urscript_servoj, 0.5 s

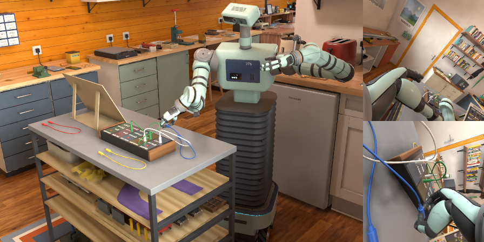R joints 60 2 3 74 7 -138 73, 596 -252 72, -29 -41 -87, 79 -61 2, 2, tips 15 27 90, 16 47 92, 6 37 56. L joints 56 80 -16 109 128 -47 84, 515 186 380, -3 -98 -18, -99 1 13, 81, tips 13 10 103, 18 -89 104, 3 -89 105. Torso joints 190. Base. Camera 2167 454 748, -87 -35 -35, -36 93 -4
servoj([1.0528, 0.0317, 0.0567, 1.2951, 0.1286, -2.4095, 1.2777]) # right
rq_move(248) # right
set_thumb([0.015, 0.027, 0.090]) # right
set_index([0.016, 0.047, 0.092]) # right
set_middle([0.006, 0.037, 0.056]) # right
servoj([0.9799, 1.4000, -0.2871, 1.8951, 2.2317, -0.8228, 1.4725]) # left
rq_move(0) # left
set_thumb([0.013, 0.010, 0.103]) # left
set_index([0.018, -0.089, 0.104]) # left
set_middle([0.003, -0.089, 0.105]) # left
set_torso([0.190])
set_base([0.000, 0.000, 0.0000])

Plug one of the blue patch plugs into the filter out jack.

servoj([1.1571, -0.0116, 0.2773, 1.5143, 0.2429, -2.5129, 1.3656]) # right
rq_move(255) # right
set_thumb([0.017, 0.043, 0.082]) # right
set_index([0.019, 0.032, 0.082]) # right
set_middle([0.006, 0.038, 0.053]) # right
servoj([0.9808, 1.4005, -0.2876, 1.8954, 2.2310, -0.8226, 1.4738]) # left
set_base([0.000, 0.000, 0.0002])
